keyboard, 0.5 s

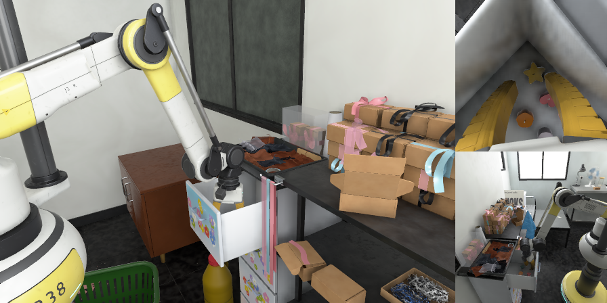R -28 569 815, -6 99 -12, -99 -5 10, 48. Camera 606, -2 33 94, 100 5 0

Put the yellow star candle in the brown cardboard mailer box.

> a5 f7 s5 k2 e19 l2 x1
